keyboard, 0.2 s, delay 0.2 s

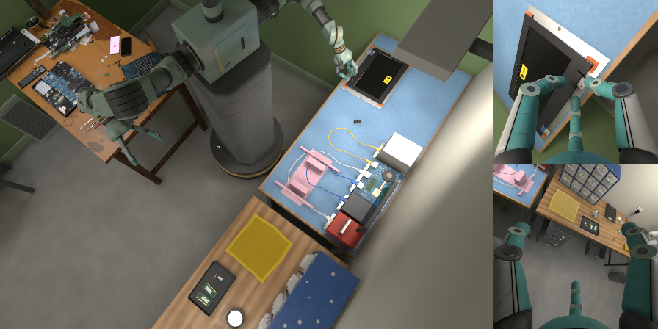R -487 927 373, 52 63 -57, -69 -8 -72, 142, tips 0 -82 147, 71 41 147, -71 41 147. L 397 1328 934, 43 84 -34, -86 27 -43, 33, tips 0 23 147, 21 -12 147, -22 -13 147. Base. Camera 1379, -10 94 32, 99 11 0

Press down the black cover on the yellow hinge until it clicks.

L> d5 f2 s4 i2 j3 x21 thumb 0 -2 -1 index -2 2 -1 middle 3 1 -1
